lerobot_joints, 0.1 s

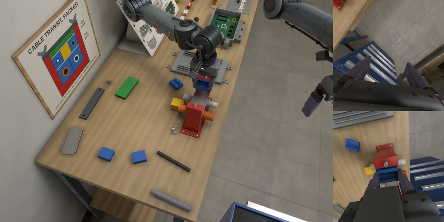R joints -9 0 -25 111 -12 -102 -108, 339 -62 155, 2 4 -100, 58 82 4, 50. L joints 37 -7 8 72 -31 -111 27, 611 197 276, 0 0 -100, 0 100 0, 94. Torso joints 746. Base. Camera 925 -366 894, -56 15 -81, 27 96 0
{"right_j1.pos": -8.7, "right_j2.pos": -0.2, "right_j3.pos": -25.1, "right_j4.pos": 111.2, "right_j5.pos": -11.9, "right_j6.pos": -101.8, "right_j7.pos": -108.4, "right_grip.pos": 53, "left_j1.pos": 37.1, "left_j2.pos": -7.3, "left_j3.pos": 8.3, "left_j4.pos": 71.9, "left_j5.pos": -31.4, "left_j6.pos": -111.1, "left_j7.pos": 27.3, "left_grip.pos": 100, "t1.pos": 746.4, "forward.pos": 0.0, "left.pos": 0.0, "turn_left.pos": 0.0}

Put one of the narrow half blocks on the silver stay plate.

{"right_j1.pos": -7.3, "right_j2.pos": 0.3, "right_j3.pos": -26.5, "right_j4.pos": 108.1, "right_j5.pos": -11.9, "right_j6.pos": -101.9, "right_j7.pos": -106.8, "right_grip.pos": 42, "left_j1.pos": 37.1, "left_j2.pos": -7.3, "left_j3.pos": 8.3, "left_j4.pos": 71.9, "left_j5.pos": -31.4, "left_j6.pos": -111.1, "left_j7.pos": 27.3, "left_grip.pos": 100, "t1.pos": 746.4, "forward.pos": 0.0, "left.pos": -0.1, "turn_left.pos": 0.0}
